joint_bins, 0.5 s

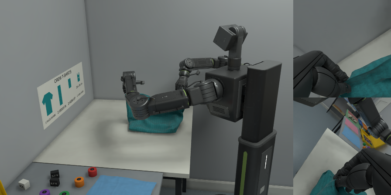R joints 89 36 -84 113 120 -62 -44, 371 8 195, -5 10 -99, -43 90 11, 0, tips 12 37 105, 19 43 106, 3 43 106, -11 38 102, -23 40 92. L joints 69 52 -57 92 78 -54 -1, 626 206 197, 21 -15 -97, -78 57 -26, 0, tips 12 -31 105, 18 -44 106, 4 -42 107, -11 -39 103, -24 -40 92. Torso joints 653. Base. Camera -673 1262 775, 69 -63 -34, -68 -73 -3

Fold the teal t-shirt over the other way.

151 94 140 124 142 131 156 0 128 128 128 128 128 128 128 128 128 128 128 128 128 128 128 136 163 145 143 166 112 110 0 128 128 128 128 128 128 128 128 128 128 128 128 128 128 128 128 128 128 128
